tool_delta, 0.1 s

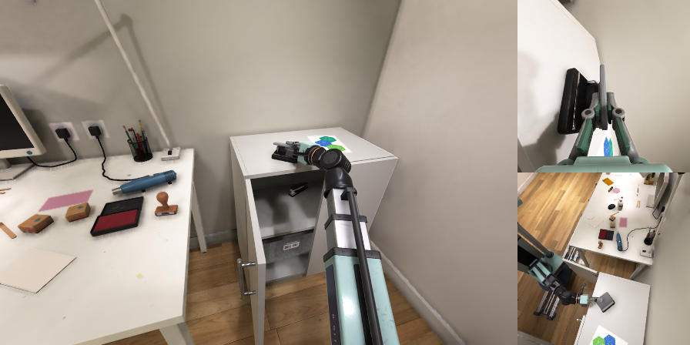R 123 308 715, -47 13 88, 13 -97 21, 9. Base. Head 2 31. Camera 722, 0 52 86, 100 0 0

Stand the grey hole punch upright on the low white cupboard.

R499497499500500500531 B500500500
